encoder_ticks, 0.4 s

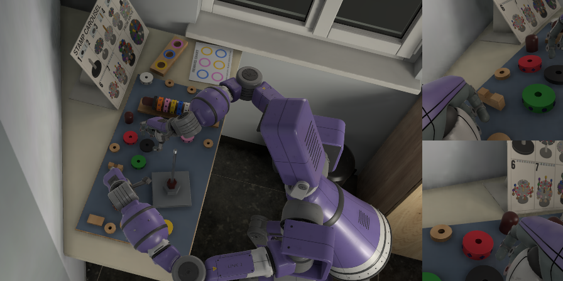R joints 120 43 -82 106 45 -85 110, 634 -150 33, 22 26 -94, 76 -64 0, 37, tips 15 11 113, 15 83 114, 6 44 74, -10 40 67. L joints 117 28 -73 70 92 -59 8, 661 30 32, -20 -28 -94, -82 58 0, 27, tips 16 -18 107, 16 -75 108, 6 -44 74, -10 -40 66. Torso joints 244. Base. Camera 390 740 1539, 2 -54 -84, -97 -21 12
3412,2543,1112,3260,2560,1078,3296,37,15,11,113,15,83,114,6,44,74,-10,40,67,3379,2369,1214,2845,3100,1374,2136,27,16,-18,107,16,-75,108,6,-44,74,-10,-40,66,244,0,0,2048

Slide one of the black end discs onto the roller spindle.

3406,2535,1109,3252,2553,1082,3299,37,15,11,113,15,83,114,7,44,74,-10,40,66,3379,2371,1214,2848,3098,1376,2138,27,16,-18,107,16,-75,108,6,-44,74,-10,-40,65,243,0,0,2048
